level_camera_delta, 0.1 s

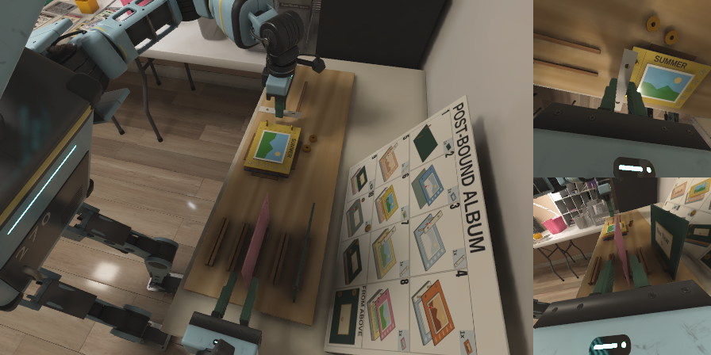R -61 532 151, 25 17 95, 97 1 -26, 29. L 18 535 600, -1 100 1, -25 1 -97, 19. Camera 1436, -3 81 58, 100 4 0

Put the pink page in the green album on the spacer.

R503502509500501499490 L497508484500500500481
